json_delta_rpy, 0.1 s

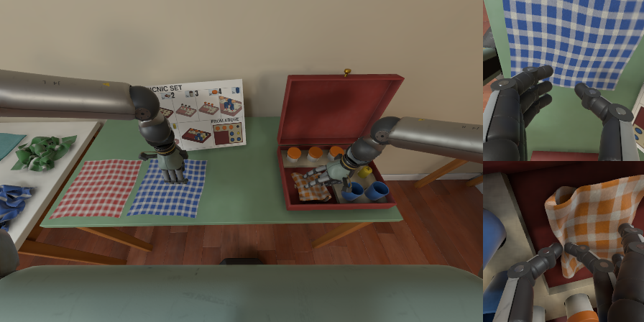R 467 -343 31, 1 16 -99, 6 98 16, 0, tips 0 -10 146, 23 78 145, 0 8 147, -23 77 145. L 464 227 113, -1 0 -100, 100 0 -1, 30, tips 0 25 145, 23 -22 146, 0 -23 147, -23 -23 147. Base. Head 0 54. Camera 128 -1 668, 58 0 -81, 0 -100 0

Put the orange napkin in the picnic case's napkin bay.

{"right": {"position": {"x": 0.0, "y": -0.7, "z": 0.0}, "rotation": {"roll": 0.4, "pitch": 0.1, "yaw": 0.0}, "thumb": {"thumb_x": 0.0, "thumb_y": -7.3, "thumb_z": 1.5}, "index": {"index_x": 0.0, "index_y": 7.1, "index_z": -4.0}, "middle": {"middle_x": 0.0, "middle_y": 8.5, "middle_z": 2.0}, "ring": {"ring_x": 0.0, "ring_y": 8.0, "ring_z": -4.5}}}
